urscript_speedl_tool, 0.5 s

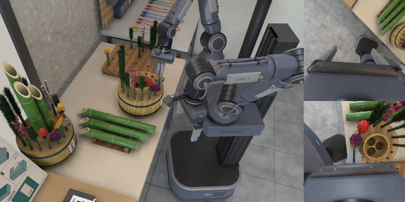R 69 895 988, -9 95 -29, -96 0 29, 4. L 141 709 541, -3 100 -1, -31 0 95, 110. Base. Camera 1142, 2 74 67, 100 -3 0

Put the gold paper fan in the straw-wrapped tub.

speedl(in_tool([-0.003, 0.000, 0.013, 0.00, 0.00, 0.00]), a=5) # right
rq_move(242) # right
speedl(in_tool([0.000, 0.000, 0.000, 0.00, 0.00, 0.00]), a=5) # left
rq_move(0) # left
set_base([0.000, 0.000, 0.000])
